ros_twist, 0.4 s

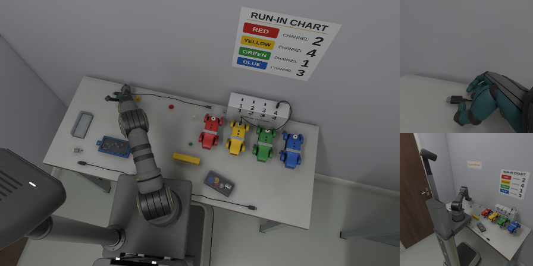R 602 310 20, 20 64 -74, 96 -29 0, 16, tips 14 19 90, 14 60 91, 5 36 63. Base. Camera -77 -158 1245, 38 4 -92, 10 -100 0

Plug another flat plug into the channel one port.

twist: {linear: {x: 0.014, y: 0.027, z: -0.041}, angular: {x: -0.02, y: 0.00, z: 0.22}}
gripper: {position: 0.016}
thumb: {thumb_x: 0.001, thumb_y: 0.003, thumb_z: 0.000}
index: {index_x: -0.002, index_y: -0.002, index_z: -0.001}
middle: {middle_x: 0.000, middle_y: 0.000, middle_z: 0.000}
cmd_vel: {linear: {x: 0.000, y: 0.000}, angular: {z: 0.000}}
